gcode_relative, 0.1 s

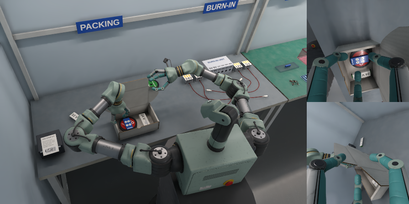R 579 113 1042, 4 94 -34, -3 -34 -94, 65, tips 0 -41 147, 35 20 147, -36 21 146. L 450 335 935, 14 0 -99, 87 48 12, 55, tips 0 36 146, 31 -18 146, -31 -18 146. Base. Camera -418 411 2006, 64 -20 -74, -24 -97 5

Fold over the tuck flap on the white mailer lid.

T1 G91 G1 X-1.8 Y8.7 Z0.1 A-0.1 B-1.4 C0.3 S65.1
T2 G91 G1 X-3.1 Y20.4 Z5.2 A-0.8 B-3.6 C-4.6 S60.2
